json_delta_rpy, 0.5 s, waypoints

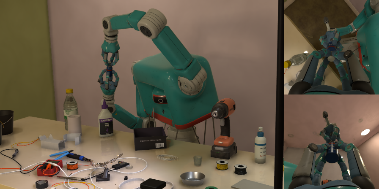R 334 -110 887, 8 43 90, 57 72 -40, 21, tips 0 -16 123, 18 0 123, 0 18 123, -17 0 123. L 339 -88 936, -7 -43 -90, -80 -51 31, 10, tips 0 10 121, 11 0 123, 0 -13 123, -12 0 122. Camera 1139 1988 1238, -41 -89 -21, -90 43 -4

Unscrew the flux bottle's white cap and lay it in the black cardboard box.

{"right": {"position": {"x": 0.8, "y": 0.3, "z": -1.3}, "rotation": {"roll": 0.1, "pitch": 0.0, "yaw": 0.0}, "grip": 0.06, "thumb": {"thumb_x": 0.0, "thumb_y": 21.0, "thumb_z": -12.0}, "index": {"index_x": -29.0, "index_y": -4.0, "index_z": -18.0}, "middle": {"middle_x": 1.0, "middle_y": -26.9, "middle_z": -17.8}, "ring": {"ring_x": 29.0, "ring_y": -4.0, "ring_z": -19.0}}, "left": {"position": {"x": 2.6, "y": 0.9, "z": 0.0}, "rotation": {"roll": 15.9, "pitch": 20.0, "yaw": 58.3}, "grip": 0.00, "thumb": {"thumb_x": 0.0, "thumb_y": -22.5, "thumb_z": -16.6}, "index": {"index_x": -35.0, "index_y": -2.0, "index_z": -31.0}, "middle": {"middle_x": -1.0, "middle_y": 37.1, "middle_z": -33.0}, "ring": {"ring_x": 35.7, "ring_y": -2.0, "ring_z": -30.7}}}
